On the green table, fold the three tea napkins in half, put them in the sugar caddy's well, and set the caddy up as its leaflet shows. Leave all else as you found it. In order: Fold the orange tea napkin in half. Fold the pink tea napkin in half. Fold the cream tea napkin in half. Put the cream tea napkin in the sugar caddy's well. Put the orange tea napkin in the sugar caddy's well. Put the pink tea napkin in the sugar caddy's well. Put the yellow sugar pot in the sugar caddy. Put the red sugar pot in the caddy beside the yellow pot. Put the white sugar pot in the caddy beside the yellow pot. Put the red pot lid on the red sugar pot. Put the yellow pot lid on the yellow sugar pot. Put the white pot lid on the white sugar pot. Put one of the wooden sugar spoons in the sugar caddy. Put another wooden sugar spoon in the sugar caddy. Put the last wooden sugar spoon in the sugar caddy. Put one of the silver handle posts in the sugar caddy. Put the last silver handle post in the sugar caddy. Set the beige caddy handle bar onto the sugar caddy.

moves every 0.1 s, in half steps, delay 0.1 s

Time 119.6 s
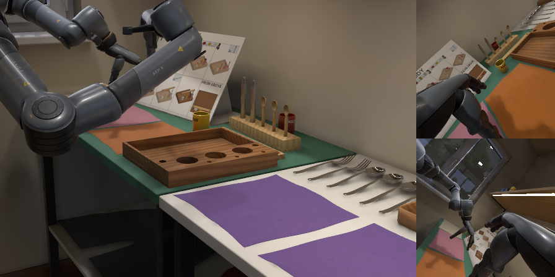C516 R467539596483573566482432571096t517487622i529606623m506607625r482607621e432563491 L444582660500600500405500467096t517513622i529394623m506393625r482393621e345520704

R542490571541512522500e521482508
R555496577534524527500e524480511
R562502583521534528500e528476515
R556504583509538528500e529474518
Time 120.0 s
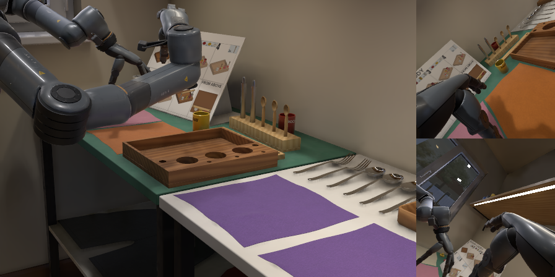C516 R477536612481549585502414551096t517487622i529606623m506607625r482607621e437559493 L444582660500600500405500467096t517513622i529394623m506393625r482393621e345520704

R540508583499538526500e531474522
R526514578489536524500e531472522
R511520571482532523500e530470524
R501528561476530522500e528470523
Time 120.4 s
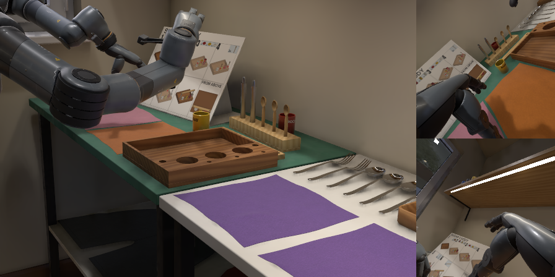C516 R486538630494549587531418549096t517487622i529606623m506607625r482607621e444552498 L444582660500600500405500467096t517513622i529394623m506393625r482393621e345520704

R491538549472528521500e526468523
R481552537464524518500e524468523
R479556525461522515500e524462523
R474566511457520514500e522462522
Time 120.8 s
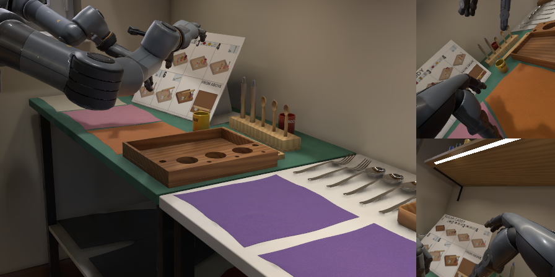C516 R484548640500567574553437557096t517487622i529606623m506607625r482607621e449546503 L444582660500600500405500467096t517513622i529394623m506393625r482393621e345520704

R470568497455518512500e519464520
R471568482456514508500e514466513
R471564472456512506500e512468512
R470558466456512506500e512470514
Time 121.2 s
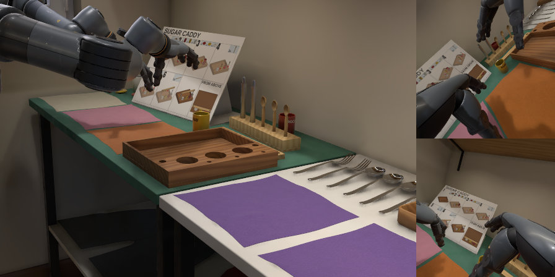C516 R478564638501587549565462566096t517487622i529606623m506607625r482607621e453538507 L444582660500600500405500467096t517513622i529394623m506393625r482393621e345520704

R472554462458510505500e510472512
R475548459461508503500e508472510
R477540459465506504500e507474507
R481530462469504502500
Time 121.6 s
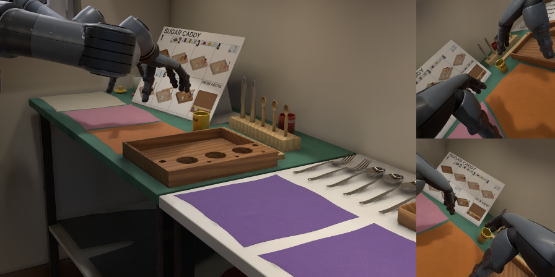C516 R472576628501598521571485568096t517487622i529606623m506607625r482607621e455532509 L444582660500600500405500467096t517513622i529394623m506393625r482393621e345520704

R484524465473502501500
R487518471478502500500
R489512480484502499500
R494506489
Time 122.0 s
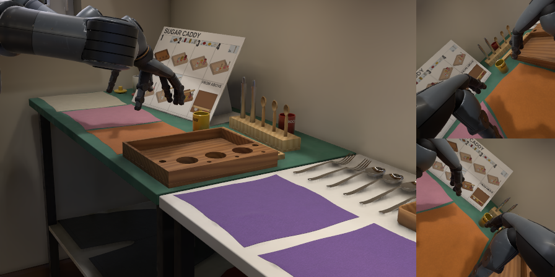C516 R469581621500600503573498568096t517487622i529606623m506607625r482607621e456530511 L444582660500600500405500467096t517513622i529394623m506393625r482393621e345520704

R497504493496500501500
Re502490502
R500500500500500500500
hold
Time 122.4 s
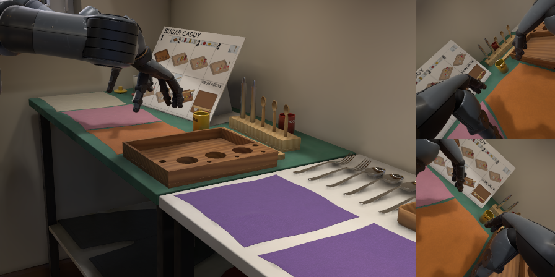C516 R468582619500600500573500568096t517487622i529606623m506607625r482607621e456529511 L444582660500600500405500467096t517513622i529394623m506393625r482393621e345520704

Rt500501500i500499500m500499500r500499500 Li500501500m500501500r500501500
R500502500 L500502500
R500506500i500498501 L500506500t500499500i500502501r500501500
R500512502t500503501i500497501m500496500r500496500 L500514498t500497501i500503501m500501500r500502500
R500518502t500504501m500495500r500495500 L500520498t500501500
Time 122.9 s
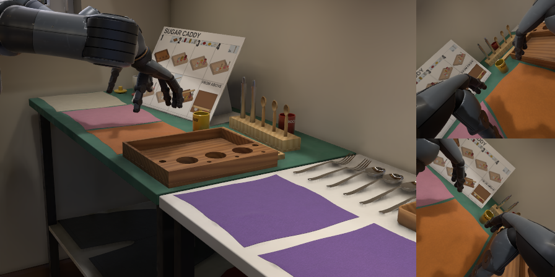C516 R468582619500600500573500568096t517488622i529605624m506606625r482606621e456529511 L444582660500600500405500467096t517512622i529395624m506394625r482394621e345520704

R500524502i500497500 L502524498t500496501i500503500m500505500r500504500
R500526502t500504501i500498500m500499500r500499500 L502526498t499500500i500502500m500501500r500501500
R500526502t500504501m500499500r500497500 L500526498t500494501i500503500m500505500r500505500
R500526502t500510502i500496501m500497500r500495500 L500526498t500493502i500503501m500502500r501506500
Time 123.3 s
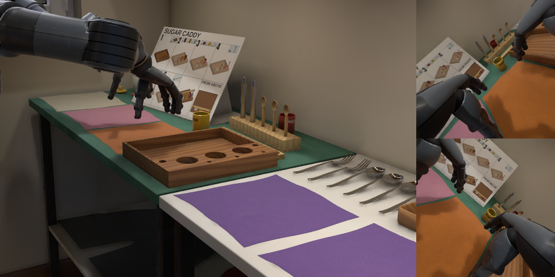C516 R468587620500600500573500568092t517493623i529600625m506602625r483601621e456531512 L444587660500600500405500467096t517510623i529400625m506397625r482398621e346523704

R498526500t500504500i500496500r500497500 L502526498t500499500i500501500m500501500r500502500
R498526500t500501500i500498500m500499500r500496500 L502528498t500496500i500504500m500504500r500503500
R500526502t500511501i500493501m500496500r500496500 L502526498m500505500r500505500
R500526502t500501499i500498500r500497500 L500526498t500496500i500504500m500505500r500505500
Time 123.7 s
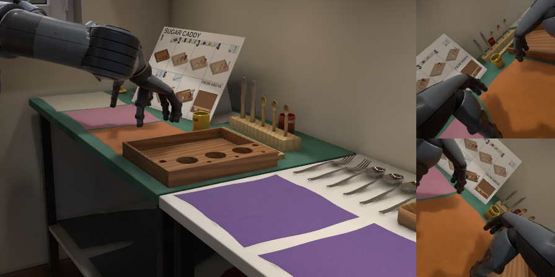C516 R468593620500600500573500568083t517499624i528597625m506599624r483597621e456535512 L444593660500600500405500467088t517505624i528403625m506399625r483402621e347527703

R500526502t500501499i500497500m500495500r500496500 L500526498t500496500i500504500m500505500r500505500
R500526502t500498499i500498499m500495500r500496500 L502526498t500496500i500504500m500505500r500504500
R500526502t500503500i500497500m500495500r500495500 L502528498t500496500i500504500m500505500r500505500
R500526502t500504500i500496500m500495500r500495500 L502526498t500496500i500504500m500505500r500504500e507510497
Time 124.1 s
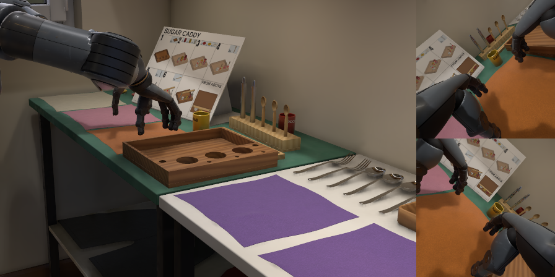C516 R468599621500600500573500568075t517502624i528592625m506594624r483592621e456538513 L445599659500600500405500467076t517500624i528408625m506407624r483408621e348530703

R500526502t500504500i500495500m500495500r500496500 L500526498t500496500i500504500m500505500r500504500e507508497
R498524502t500504500m500495500r500496500 L500524498t500496500i500504500m500505500r500504500
R498518500t499500500i500501500m500499500r500498500 L500520498t500496500i500503500m500504500
R500510500t500511500i500495500m500497500 L502512498m500501500r500501500
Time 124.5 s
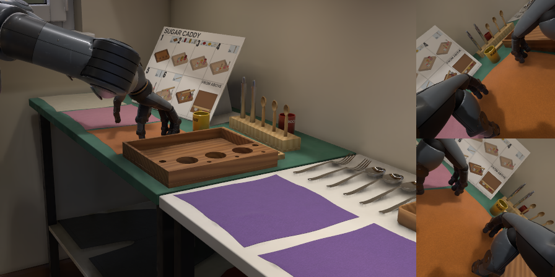C516 R468605621500600500573500568064t517506624i527587625m506588624r484586621e456541514 L445604659500600500405500467066t517495624i527413625m506413624r484414621e349533702

R500506500t500502500i500498500m500498500 Lt500487500i499507500m500504500
Rt501511500i499493500m500496500 Lt500499500i500501500m500501500
Rt500496500i500501500m500499500 Li500499500
Ri500501500 Lm500499500
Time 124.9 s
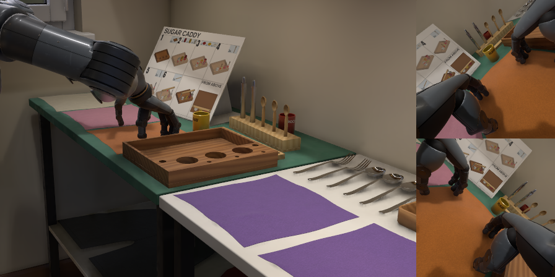C516 R468606621500600500573500568056t517512624i527584625m506585625r484585621e455542514 L445606659500600500405500467054t517487624i527418625m506416625r484415621e350534702

Rm500501500
R500500500 L500502500
R500504500 L500506500
R500506500 L500508500
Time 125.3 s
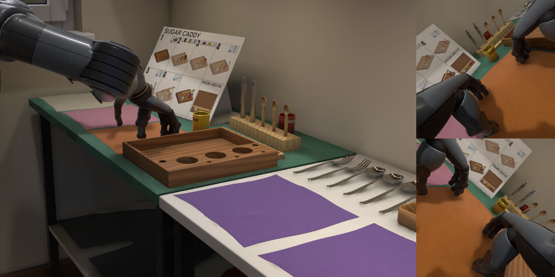C516 R468606621500600500573500568059t517509624i527584625m506585624r484585621e455542514 L445606659500600500405500467060t517492624i527415625m506415625r484415621e350534702

R500506500 L500506500
R500506500 L498506500
R500508500 L498506500
L500506500
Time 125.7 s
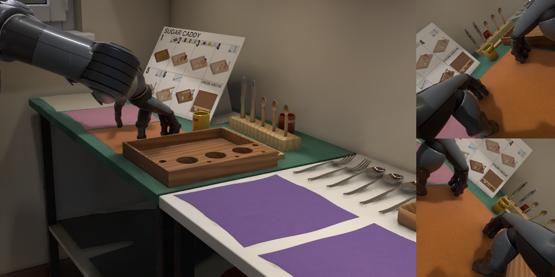C516 R468607621500600500573500568059t517508624i527584625m506584624r484585621e455543514 L445608659500600500405500467060t517492624i527415625m506415625r484415621e350535702

R498508500500500502500i500501500 L502508500
L502508502
Rm500502501 L500508502
Ri500502500 L500506500
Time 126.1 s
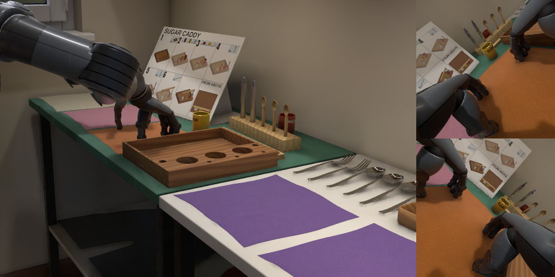C516 R468607621501600501573499568059t517508624i527584625m506584624r484585621e455543514 L445609659500600500405500467060t517492624i527415625m506415625r484415621e350536702

L500508500
hold
hold
R500508500500500502500 L500508502
R500508500500500500500 L500508502498500502500
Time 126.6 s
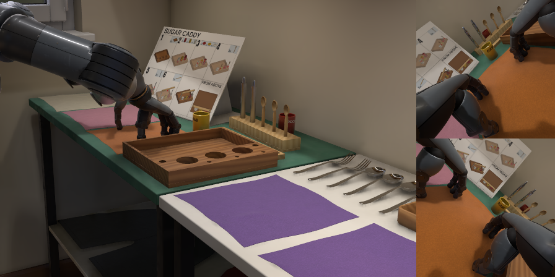C516 R468607621501600501573499568060t517508624i527585625m506585624r484585621e455543514 L445609659500600500405500468060t517492624i527415625m506415624r484415621e350536702

R500508500502500500500m500502501 L500508502497500504500m500499500
Ri500499500
hold
R500508500m500503500
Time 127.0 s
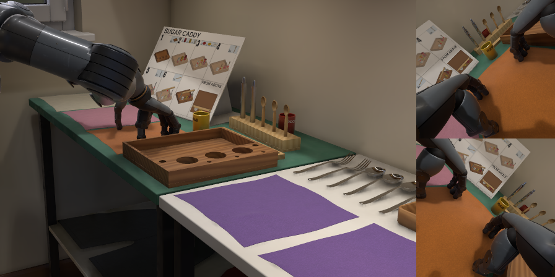C516 R468607621501600502573498568060t517508624i527586625m506585625r484585621e455543514 L445609659499600499405499468061t517492624i527415625m506415624r484415621e350536702

Rt500501499
R500508498 L502508500
Lm500499501
Rt501501500 L500508500t500499500
hold
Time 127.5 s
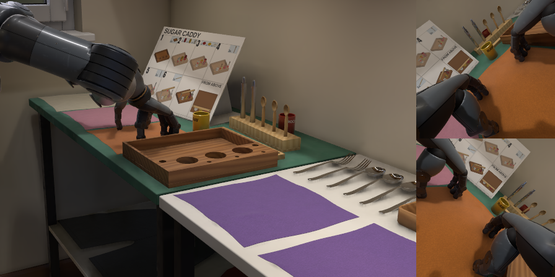C516 R468607621502600502573498568060t517508623i527585625m506586624r484585621e455543514 L445609659500600499405499468060t517492624i527415625m506415624r484415621e350536702

hold
Rt500503501i500498500m500498501r500497500 Lt500497500i500502500m500501501r500503500
Rt500509500i500496500m500498500r501494500 Lt500491500i500505500m500503500r501506500
Rt501518499i499492500m500495500 Lt501477497i499513499m500507499
Rt502527496i499488499m500493499 Lt502467493i499519497m500511498r500505500
Rt503532493i499485497m500489498r500497500 Lt503467491i498520496m500513498r501506500
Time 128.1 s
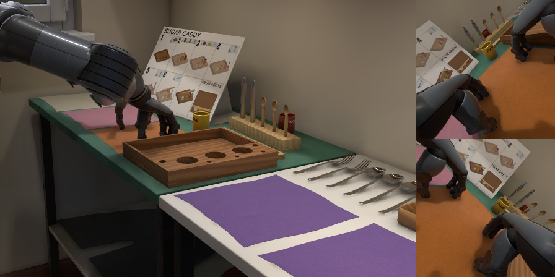C516 R468607621501600502573498568049t516515623i526579625m506584625r484580621e455543513 L445609658499600499405499468042t517479623i526421625m506420624r484420621e350536702

Rt502523495i499487498m500489499r501494500 Lt499511502i500499501m500501501r501506500
R498506500t500506499i500494499m500491499r501491500 Lt498526505i501488502m500494502r500497500
R498500500500500500500t499496503i500499501m500492501r501491500 L500500500500500500500i502482502m500492502
Rt499496502i500499500m500493500r501493500 Li502483501m500492501
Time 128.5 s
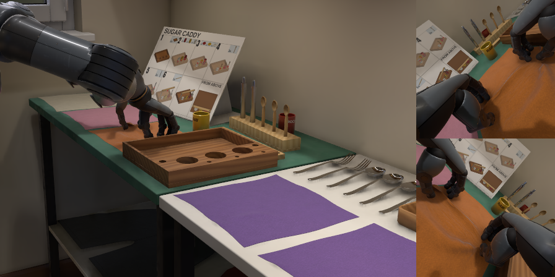C516 R468608621502600502573498568012t519540619i525565623m506574623r485573621e455544514 L445609658499600499405499468037t517479623i526427624m506424624r485423621e350536702

R504500501t500499501i500498500m500495500r500495500 Lt500505500i501488500m500494501
Rt500503500i500496500m500495500r500495500
Li500495500
Rt500501500m500497500r500497500 Lt500500501i500502500
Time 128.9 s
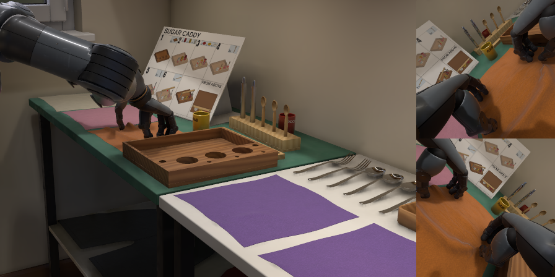C516 R468607621502600502573497568009t518539620i525563623m506567624r486565621e455543513 L446609658500600499405499468054t517487623i527413625m506420624r484420621e350536702

Rt500498501r500497500 Li499507500
Rt499496501i500501500r500497500 Lt500499500
Rt499495502i500502501 Lm500496501
Rt499495502m500500501r500498500 Li500502500
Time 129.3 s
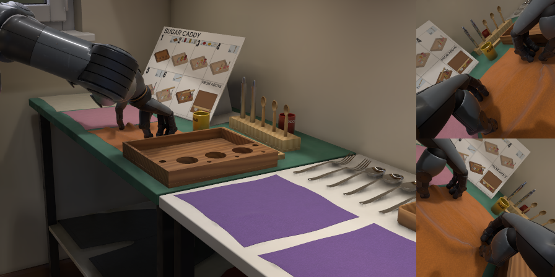C516 R468607621502600502573498568009t518538621i525562623m506565624r486562621e455543513 L446609658499600499405499468052t517487624i527418625m506420624r484420621e351536702

hold
hold
Rr500499500 Li500502500
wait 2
Rt500498500
Rt500495501i500502500m500501500r500503500
Rt500493501i500504500m500503500r499507500 L500506500
Rt500492501r499508500
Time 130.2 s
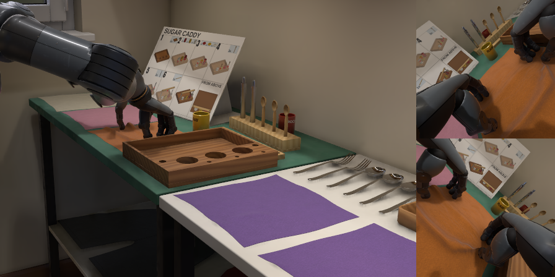C516 R468607621502600502573497568015t517533623i525565624m506565624r486561621e455543513 L446609658500600499405499468050t517486624i527420625m506420624r484420621e351536702

Rt500492501 L500508500
R500504500t500492500m500501500
R500506500t500493500
Rt499493501
